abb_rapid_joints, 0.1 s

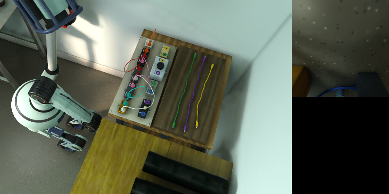R joints 0 117 40 -3 0 -57, 374 2 2, 15 0 -99, 50 87 8, 142, tips 0 -111 126, 98 56 127, -71 41 147. Torso joints 19. Base. Camera 636 -477 2196, -7 43 -90, 95 31 8
MoveAbsJ [-0.2,117.0,39.7,-3.0,0.4,-56.7], vmax, fine, tool0;
g_MoveTo 142.1;
Set_thumb [0.0,-111.4,126.1];
Set_index [97.7,56.3,126.8];
Set_middle [-70.9,41.1,147.0];
Set_torso [19.4];
Set_base [0.0,0.0,0.0];

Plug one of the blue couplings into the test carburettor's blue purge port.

MoveAbsJ [-0.1,116.7,40.7,-3.0,0.1,-56.8], vmax, fine, tool0;
Set_thumb [0.0,-111.7,125.8];
Set_index [97.8,56.2,126.7];
Set_middle [-70.9,41.0,147.1];
Set_base [-0.1,0.0,0.0];
